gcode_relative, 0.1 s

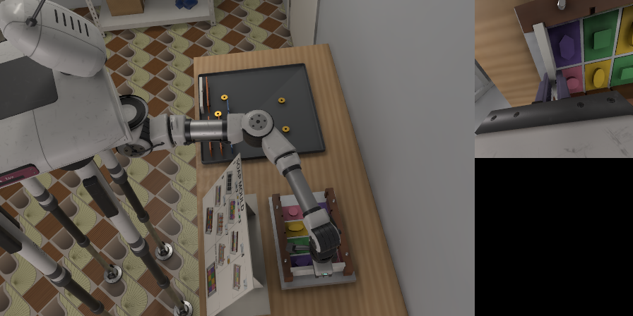R 614 -476 61, 0 0 -100, 29 96 0, 11. Base. Camera 297 -845 1336, 16 55 -82, 93 -37 -7

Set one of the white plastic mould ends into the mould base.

G91 G1 X0.0 Y0.0 Z-1.8 A0.0 B0.0 C0.0 S6.7
